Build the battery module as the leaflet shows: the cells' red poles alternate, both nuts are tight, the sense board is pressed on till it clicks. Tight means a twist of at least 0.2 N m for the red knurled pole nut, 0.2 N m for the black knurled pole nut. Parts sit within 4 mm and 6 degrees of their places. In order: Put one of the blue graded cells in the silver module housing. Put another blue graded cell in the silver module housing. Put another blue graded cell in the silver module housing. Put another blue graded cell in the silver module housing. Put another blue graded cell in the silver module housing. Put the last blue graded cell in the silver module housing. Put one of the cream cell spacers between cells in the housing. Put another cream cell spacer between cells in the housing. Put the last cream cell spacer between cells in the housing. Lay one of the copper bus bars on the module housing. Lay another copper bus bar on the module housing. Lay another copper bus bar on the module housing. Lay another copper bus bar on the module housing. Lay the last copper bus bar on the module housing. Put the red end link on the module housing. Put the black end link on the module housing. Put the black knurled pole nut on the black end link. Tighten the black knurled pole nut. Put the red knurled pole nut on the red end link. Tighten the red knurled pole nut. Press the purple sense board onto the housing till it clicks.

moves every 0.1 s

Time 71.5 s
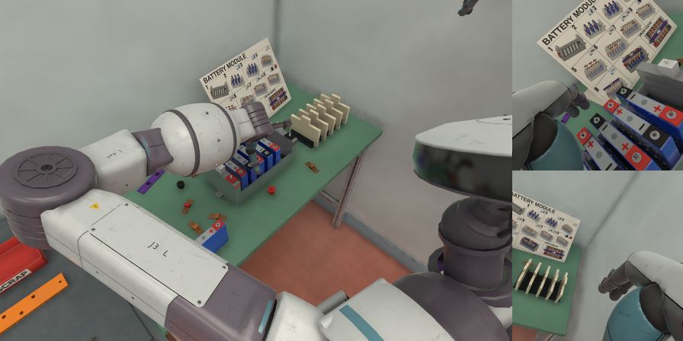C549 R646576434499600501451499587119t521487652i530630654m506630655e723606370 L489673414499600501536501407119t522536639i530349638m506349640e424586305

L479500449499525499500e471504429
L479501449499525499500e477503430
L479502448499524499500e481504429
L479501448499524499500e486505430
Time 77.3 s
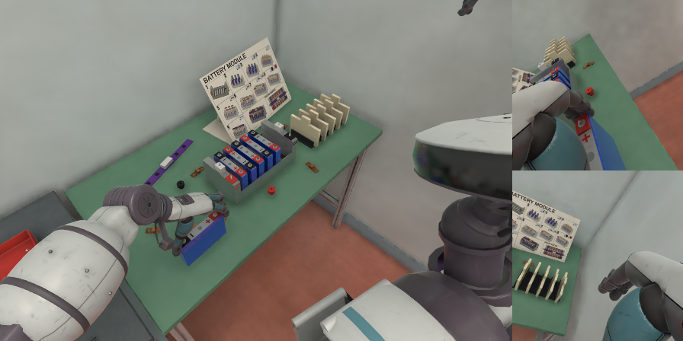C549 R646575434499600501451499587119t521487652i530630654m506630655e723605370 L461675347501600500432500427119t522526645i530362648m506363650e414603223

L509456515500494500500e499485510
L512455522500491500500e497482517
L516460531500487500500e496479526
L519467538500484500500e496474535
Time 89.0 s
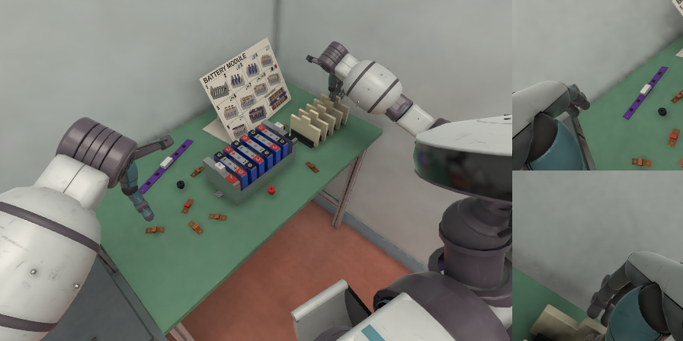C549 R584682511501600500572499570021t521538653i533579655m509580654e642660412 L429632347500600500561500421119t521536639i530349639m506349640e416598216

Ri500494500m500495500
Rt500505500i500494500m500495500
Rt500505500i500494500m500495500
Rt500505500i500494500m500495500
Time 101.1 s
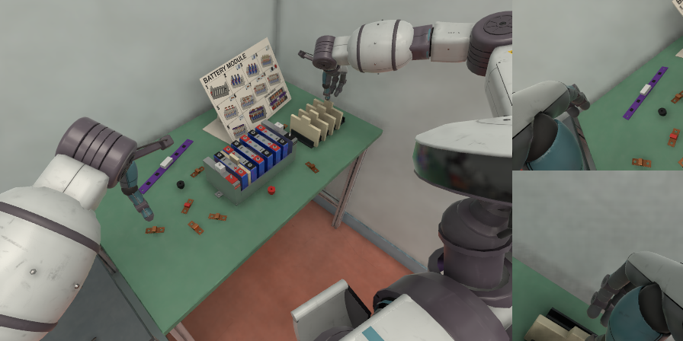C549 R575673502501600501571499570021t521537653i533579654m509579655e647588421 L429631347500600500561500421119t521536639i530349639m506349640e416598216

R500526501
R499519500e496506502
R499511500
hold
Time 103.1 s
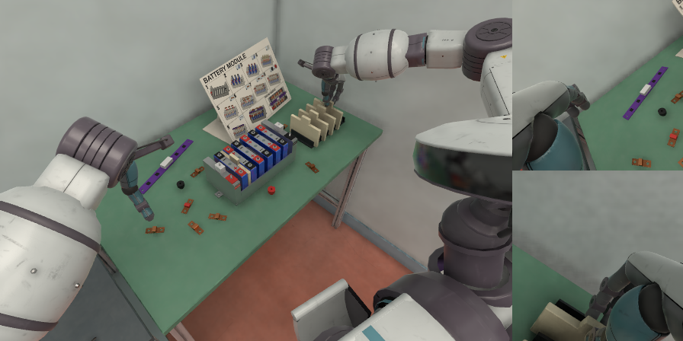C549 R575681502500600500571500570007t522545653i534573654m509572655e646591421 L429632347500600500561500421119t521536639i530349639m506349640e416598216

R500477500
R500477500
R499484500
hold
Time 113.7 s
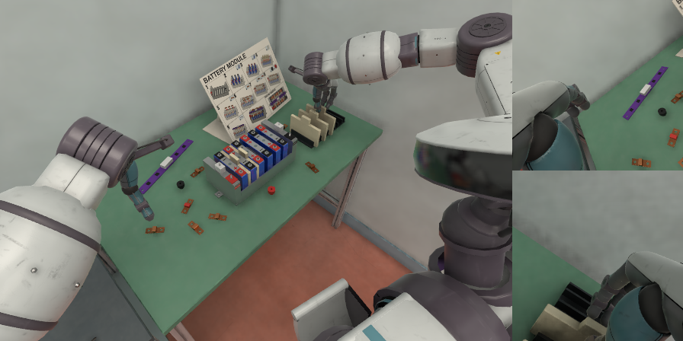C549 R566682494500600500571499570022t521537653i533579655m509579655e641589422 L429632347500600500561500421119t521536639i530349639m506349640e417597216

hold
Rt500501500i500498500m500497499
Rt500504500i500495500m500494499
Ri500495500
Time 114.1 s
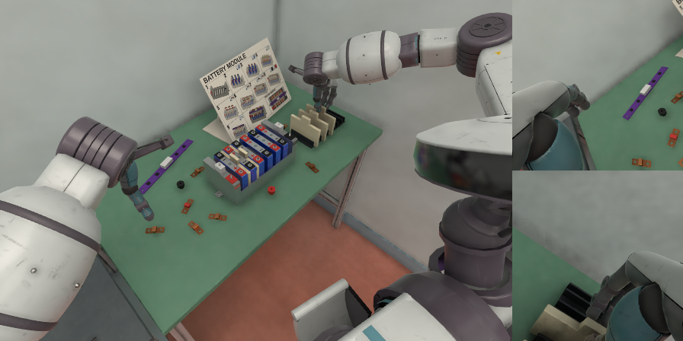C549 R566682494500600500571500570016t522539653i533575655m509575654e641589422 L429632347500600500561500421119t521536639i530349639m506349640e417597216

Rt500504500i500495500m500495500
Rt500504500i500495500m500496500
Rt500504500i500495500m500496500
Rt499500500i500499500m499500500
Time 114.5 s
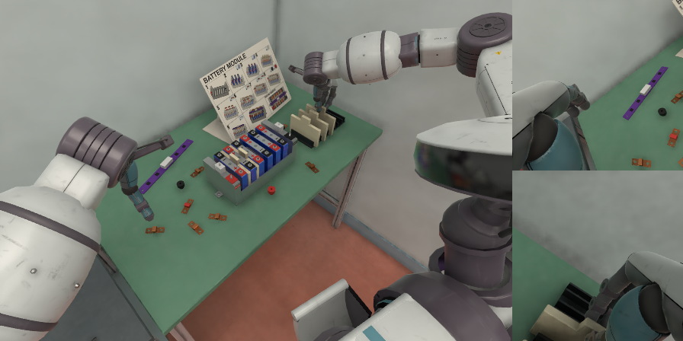C549 R566682494500600500571500570009t522541654i534571655m509571655e641588422 L429632347500600500561500421119t521536639i530349639m506349640e417597216

Rt500506498i499497499m500498499
Rt501513496i499495498m500495498
Rt502517495i499492497m500493497
Rt502515495
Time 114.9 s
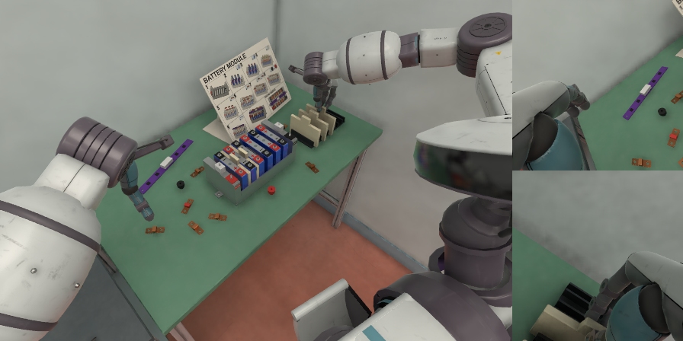C549 R566682494500600500571500570007t522543653i534571655m509571654e641589422 L429632347500600500561500421119t521536639i530349639m506349640e417597216

R500499500t502516495i499491497m499492497
R500491500
R500482500
R500476500
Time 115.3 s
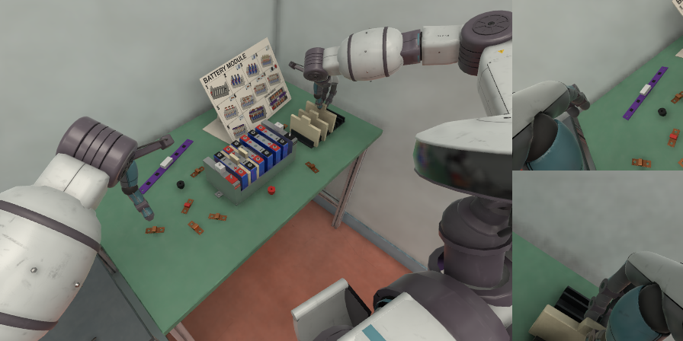C549 R566677494500600500571499570007t522543653i534570655m509570654e642587422 L429632348500600500561500421119t521536639i530349639m506349640e417597216

R500478499e503488497
R500486500
hold
hold
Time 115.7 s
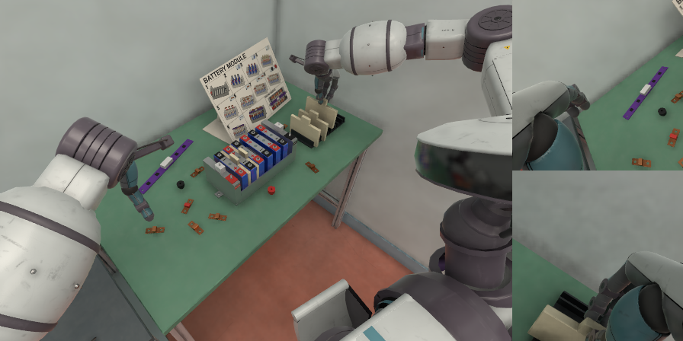C549 R566672493500600500571500570007t522543653i534570655m509571655e642584421 L429632347500600500561500421119t521536639i530349639m506349640e417597216

hold
R499488500
R498474498
R494459495e500482496
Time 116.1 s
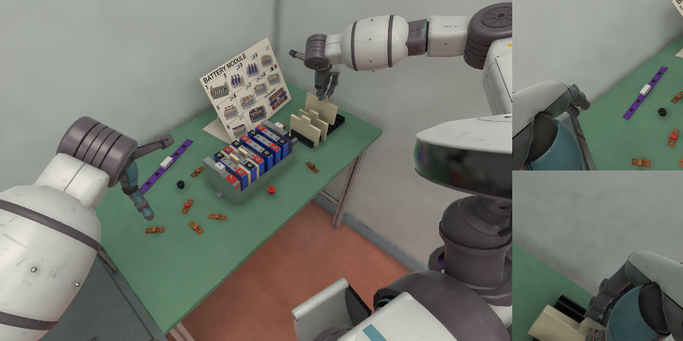C549 R565666493500600500571500570007t522543653i534570655m509571655e643582420 L429632348500600500561500421119t521536639i530349639m506349640e417597216

R490453491e498479495
R481452486e492477495
R475457480e487479496
R467465474500500499500e479480497
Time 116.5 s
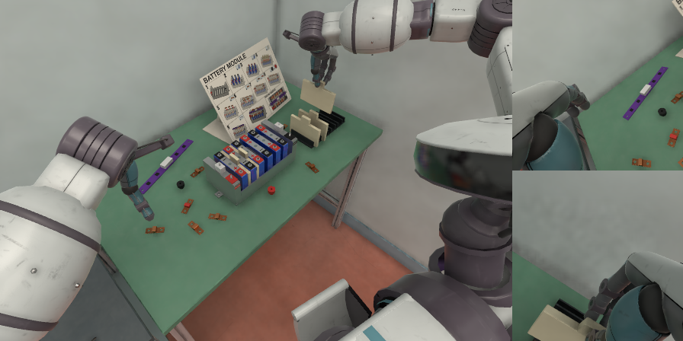C549 R557647486500600501571500570007t522543653i534570655m509571655e640573418 L429631347500600500561500421119t521536639i530349639m506349640e417597216

R463474470e474483498
R459482467e470487499
R458487466499501499500e466489499
R458492465e465492499
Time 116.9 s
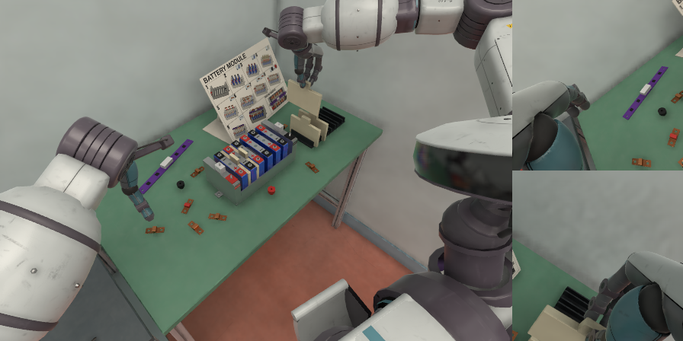C549 R540640472501600500572499570007t522543653i534570655m509571655e629568418 L429632347500600500561500421119t521536639i530349639m506349640e416598216

R457492466e464492498
R457493465500500499500
R457492465
R458492465e461492494
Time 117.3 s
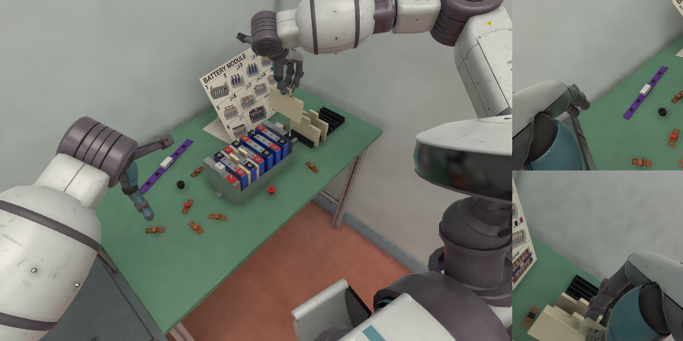C549 R523637458502600501572498569007t522543653i534570655m509571655e614565417 L429632347500600500561500421119t521536639i530349639m506349640e416597216

R458492465e458481487
R458492465e456479484
R458494465500501499500e457489486
R459502466e459500490
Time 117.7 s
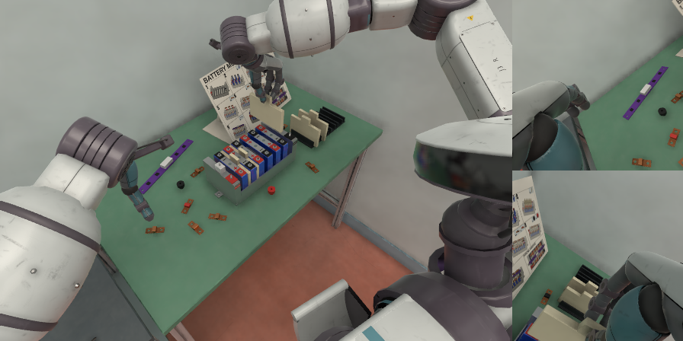C549 R505634443503600501572497569007t522543653i534570655m509571655e597559411 L429631347500600500561500421119t521536639i530349639m506349640e416597216

R462514469e461507492
R471529477e468514496
R481540485e476521501
R491536493e487518503
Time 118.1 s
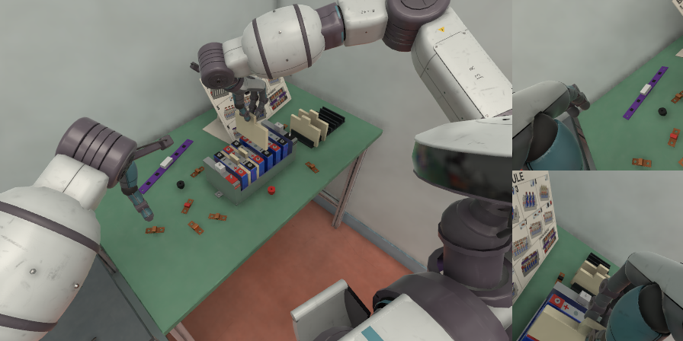C549 R494647434504600501573497569007t522543653i534570655m509571655e583564409 L428632347500600500561500421119t521536639i530349639m506349640e416598216

R498526497
R501513499
hold
hold
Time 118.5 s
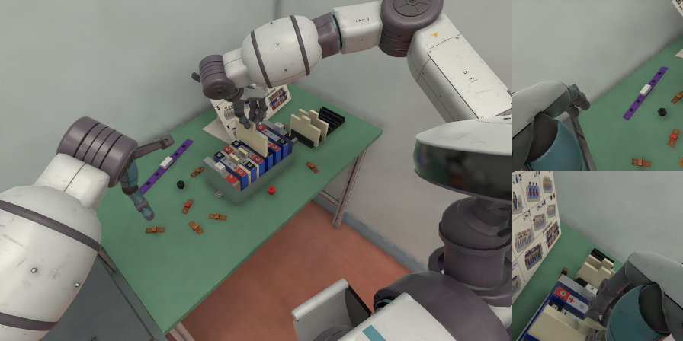C549 R494652434503600501573497569007t522543653i534570655m509571655e581568410 L429631347500600500561500421119t521536639i530349639m506349640e417598216

hold
R500504500
R500508499
R500511499
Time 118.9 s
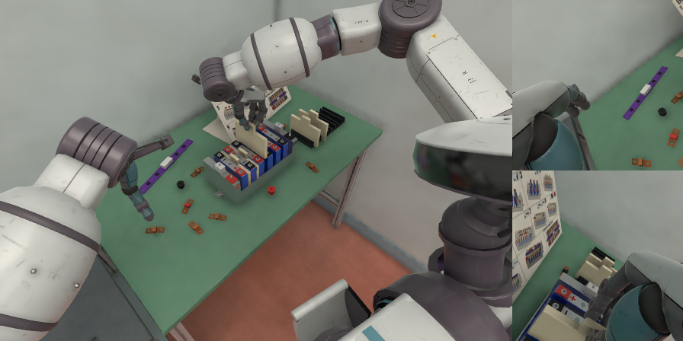C549 R494654434503600501573497569007t522543653i534570655m509571655e581568410 L429632347500600500561500421119t521536639i530349639m506349640e417598216

R500510500
R500507500
hold
hold
hold
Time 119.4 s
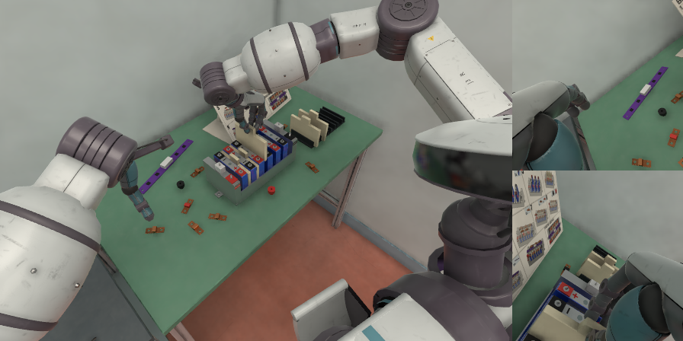C549 R494657434503600501573497569007t522543653i534570655m509571655e581570411 L429632347500600500561500421119t521536639i530349639m506349640e416598216

R501512500
R500525500t503516495m499491495e495511502
R500536500e493517503
R500536500e491519503
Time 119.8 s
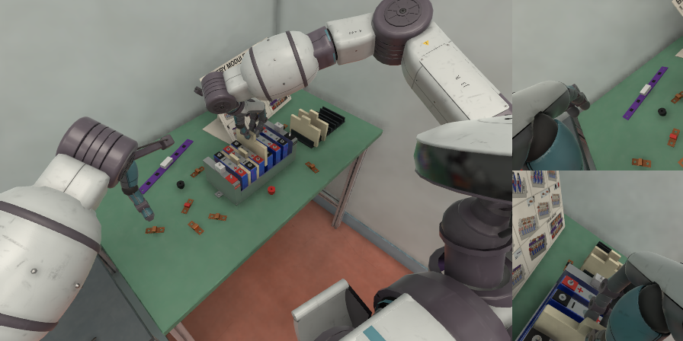C549 R494665434503600501573497569007t522543653i534570655m509570654e579574412 L429631347500600500561500421119t521536639i530349639m506349640e417597216

R501532499e494517503
R500523500500500500500
R500516500
R501512499
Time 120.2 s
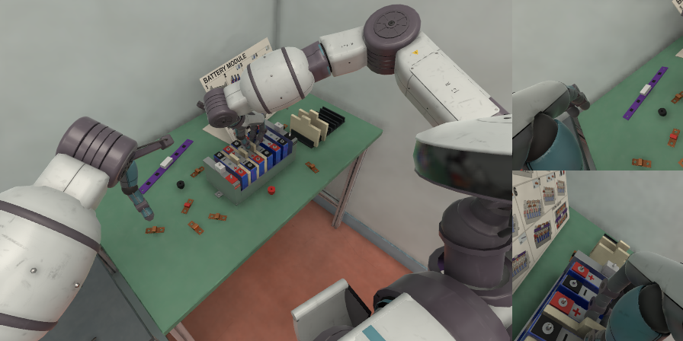C549 R494676434504600500573497569007t522543653i534570655m509570654e577580413 L429632347500600500561500421119t521536639i530349639m506349640e417597216

R500506500
R500502500
hold
Ri497491496m499492496
Rt502512497i498493498m499494498
Rt501504499i500498499m500498499
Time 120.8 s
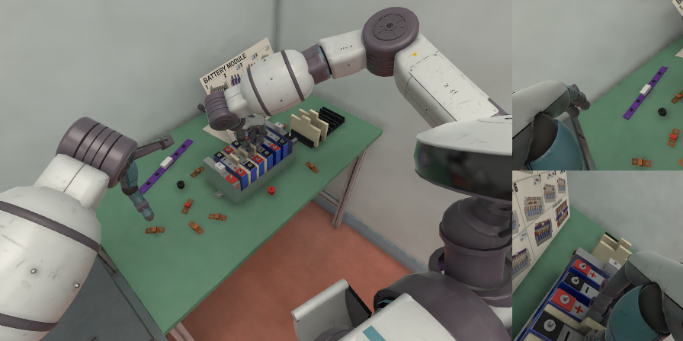C549 R494677434503600501573497569008t522543653i534570655m509570654e577581413 L429632347500600500561500421119t521536639i530349639m506349640e417597216

R500500500t500499500i501500500m501500500
Ri501501500m500501500
Rt500499500i500501500
Ri500501500m500501500
Rt500498500i500503500m500503500
Rt500494500i500507500m500507500
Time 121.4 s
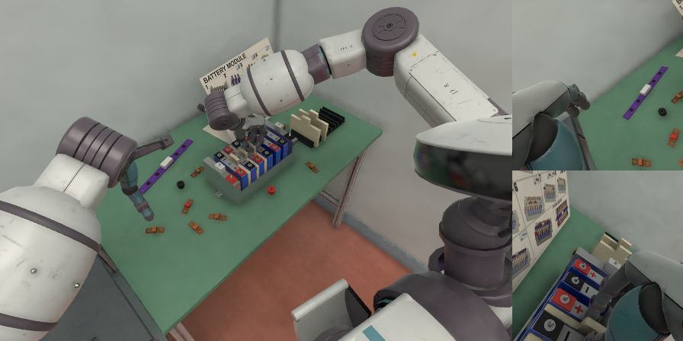C549 R494677434503600501573497569014t522540653i535574655m509574654e577581413 L429632347500600500561500421119t521536639i530349639m506349640e417597216

Rt500495500i499506500
Rt500498500
hold
hold
R500487500
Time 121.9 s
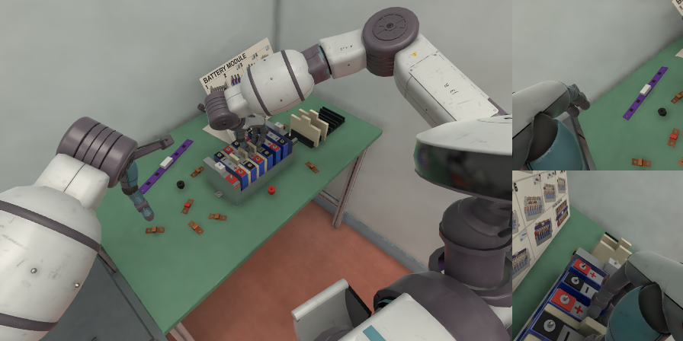C549 R494677434503600500573497569021t522537653i534579655m509579655e577581413 L429632347500600500561500421119t521536639i530349639m506349640e417597216

R502475502t499499500
R512465510e517477500
R525468519t500501500e528479504
R536478529t500501500e537485508
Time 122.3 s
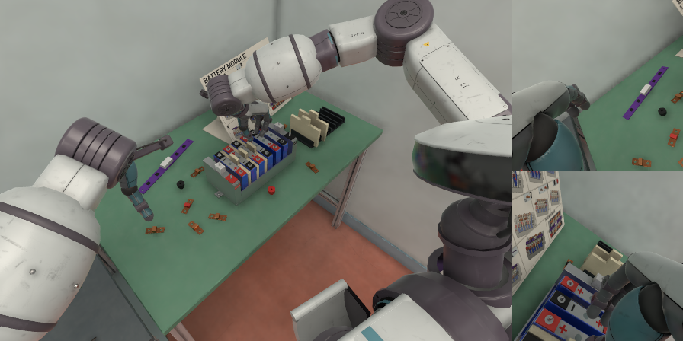C549 R499665438503600501573497569022t521537653i534579655m509579655e584574413 L428632347500600500561500421119t521536639i530349639m506349640e417598216

R542494534499500501500e543494511
R545503537e543499511
R545503537500499501500e545498509
R544503536e543499507
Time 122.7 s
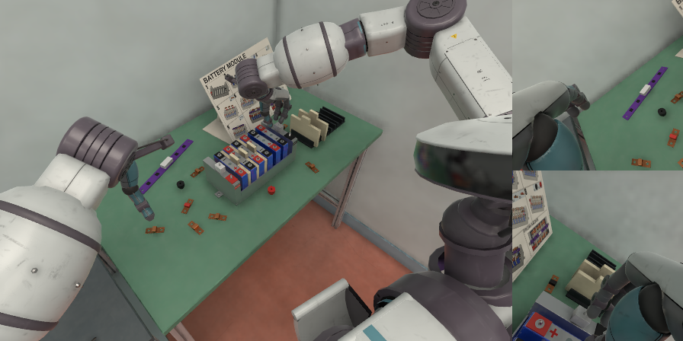C549 R517664452502600500572499569021t521537653i534579655m509579655e602572418 L429632348500600500561500421119t521536639i530349639m506349640e417598216

R544502535e541502506
R545503535500500500500e540504505
R545503537500500501500e540502503
R545503537e539503502
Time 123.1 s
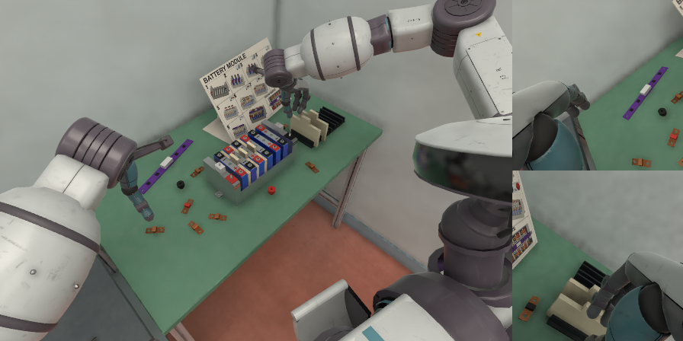C549 R535665467501600500572499570021t521537653i534579655m509579655e618573420 L429631347500600500561500421119t521536639i530349639m506349640e417598216

R545503536500499501500e537504501
R543504535e536508501
R539506532e535520503
R527512522e525521503
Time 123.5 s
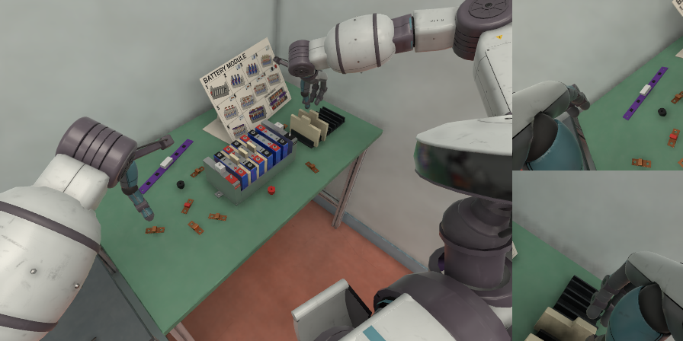C549 R553667482500600499571500570021t521537653i534579655m509579655e634577420 L429631347500600500561500421119t521536639i530349639m506349640e417597216

R515518511
R504512504
hold
hold
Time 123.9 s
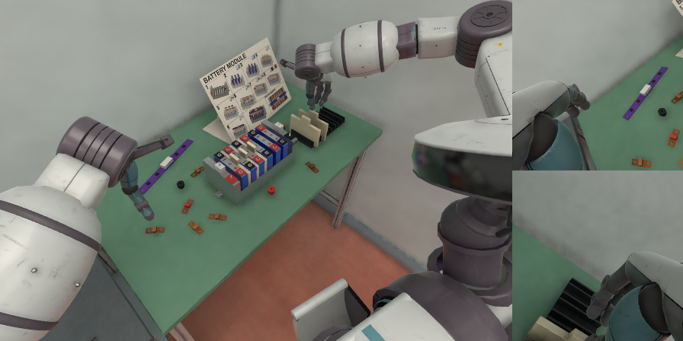C549 R557672485500600500571500570021t521537653i534579655m509579655e637582421 L429632348500600500561500421119t521536639i530349639m506349640e416598216

hold
R501513499
R501524499
R500528500
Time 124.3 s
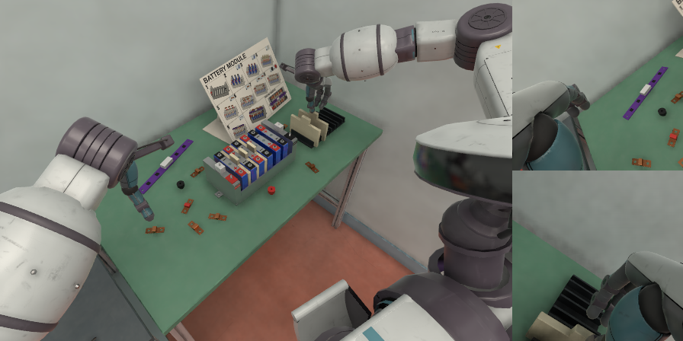C549 R557676485500600500571500570021t521537653i534579655m509579655e636584422 L429632347500600500561500421119t521536639i530349639m506349640e416598216

R499520501e497508502
R500512500e498504501
R500503499501500501500e499499500
hold
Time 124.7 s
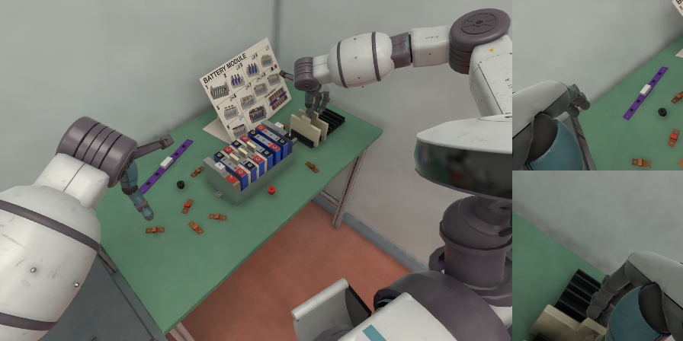C549 R557682485500600500571500570021t521537653i534579655m509579655e635586422 L429632347500600500561500421119t521536639i530349639m506349640e417597216

hold
hold
hold
Rt500503500i500496500m500496500
Rt500505500i500494500m500495500
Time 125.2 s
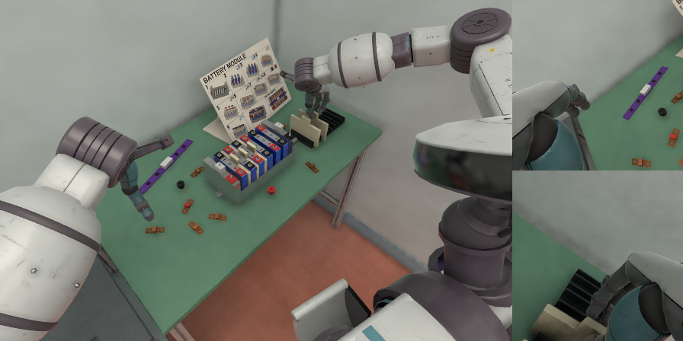C549 R557682485500600500571500570020t521538653i534578655m509578655e635586422 L429632347500600500561500421119t521536639i530349639m506349640e416598216

Ri500494500m500495500
Rt500504500i500494500m500495500
Rt500504500i500494500m500495500
Rt500499500i500499499m500495500
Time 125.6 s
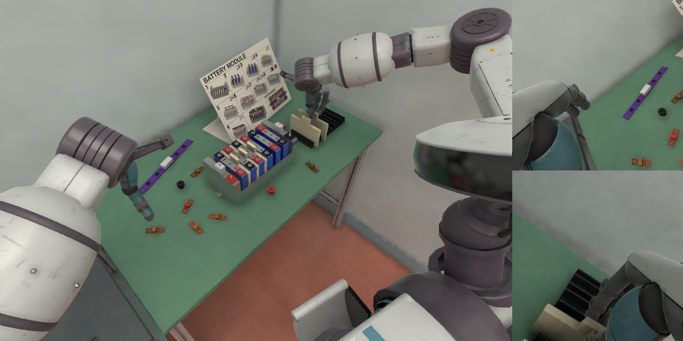C549 R557682485500600500571500570009t521542654i534571656m509572655e635586422 L429632347500600500561500421119t521536639i530349639m506349640e417598216

Rt500504499i499497499m500499499
Rt501511497i499494498m500497498
Rt502518495i498492498m499495497
Rt502518495i498491497m499493497
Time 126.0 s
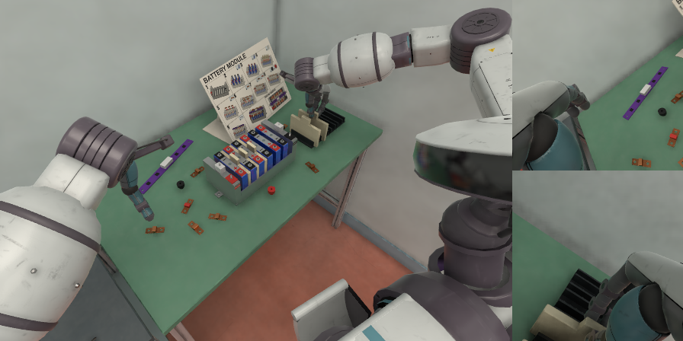C549 R557682485500600500571500570007t521543653i534570655m509571655e635586422 L429632347500600500561500421119t521536639i530349639m506349640e416598216

Rt502518494i498490496m499492496
R500496500
R500487500
R500479500
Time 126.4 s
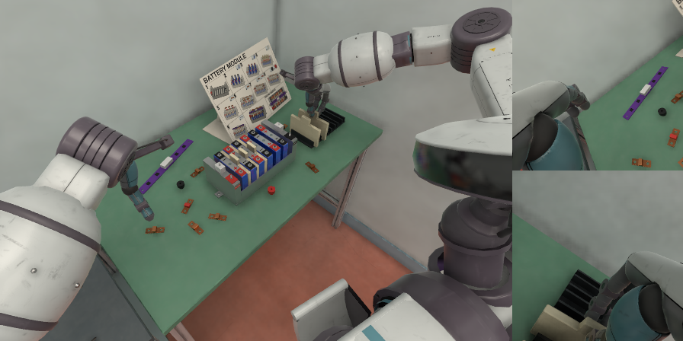C549 R557680485500600500571500570007t521543653i534570655m509571654e636585422 L429632348500600500561500421119t521536639i530349639m506349640e416598216

R500475500
R500480500
hold
hold
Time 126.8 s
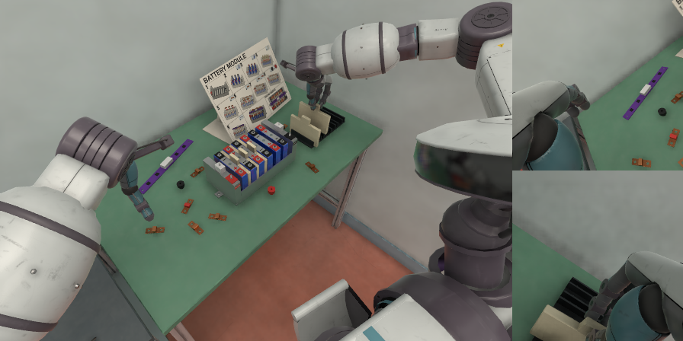C549 R557672485499600500571500570007t521543653i534570655m509571654e637582421 L429631347500600500561500421119t521536639i530349639m506349640e417598216

hold
hold
R499487499e500492498
R498473498e501484496
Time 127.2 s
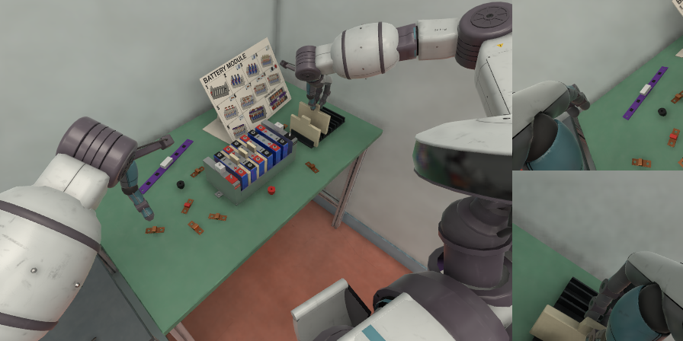C549 R557671485500600500571500570007t521543653i534570655m509571654e637582421 L429632348500600500561500421119t521536639i530349639m506349640e416598216

R494459496e500480495
R489453492e497480495
R481452486e491479495
R475456481e484478495
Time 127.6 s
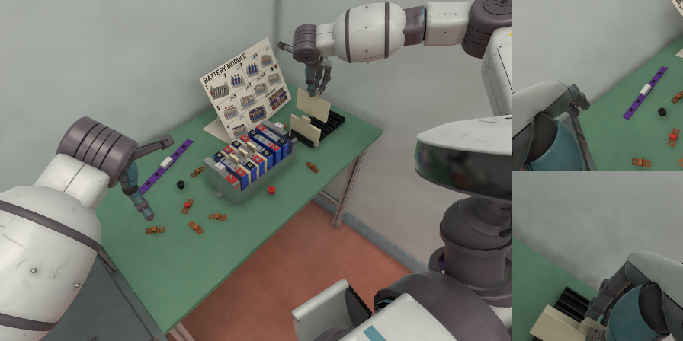C549 R553653481499600501571500570007t521543653i534570655m509571654e636573419 L429631347500600500561500421119t521536639i530349639m506349640e417597216

R468465475e477481496
R463472471500501499500e472485497
R459479469e467487497
R457485468e466490497
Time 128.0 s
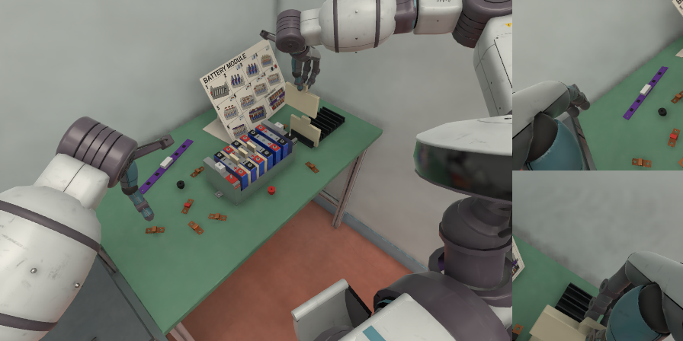C549 R538641470500600501572499570007t521543653i534570655m509571654e626566417 L429631347500600500561500421119t521536639i530349639m506349640e416597216

R457489467e464491496
R457490466e463491495
R457490466500501500500e461492494
R457491466e461496494
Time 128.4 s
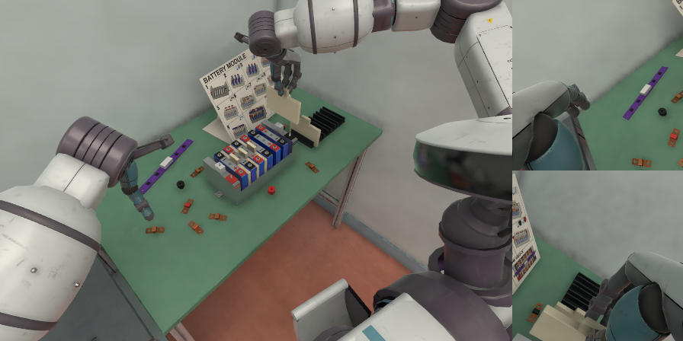C549 R520636456500600501572499569007t521543653i534570655m509571654e610562415 L429631347500600500561500421119t521536639i530349639m506349640e416597216

R458500467e460500494
R460511469e459495490
R469526476e463496490
R480537484e472507496
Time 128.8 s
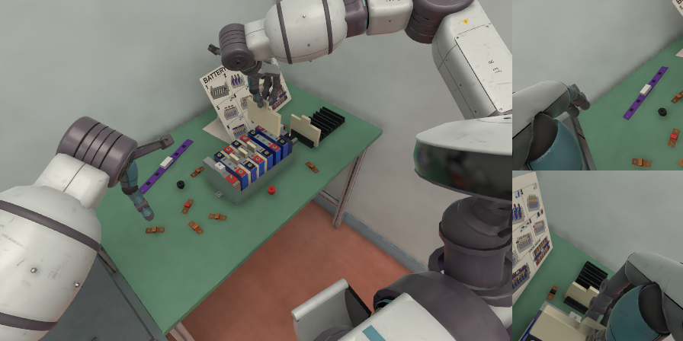C549 R504640443500600501572499569007t521543653i534570655m509571654e594561412 L429632347500600500561500421119t521536639i530349639m506349640e416597216

R491536492e486514502
R498527498e494511503
R501514500e500505502
Re500502501
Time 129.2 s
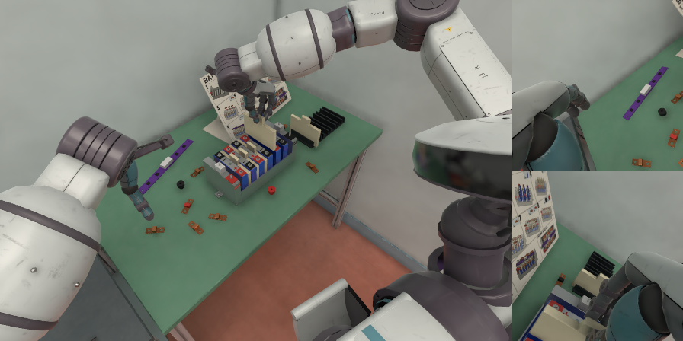C549 R502652441500600501573499569007t521543653i534570655m509571654e590565412 L429632348500600500561500421119t521536639i530349639m506349640e416598216

hold
hold
R500504500
R500509500
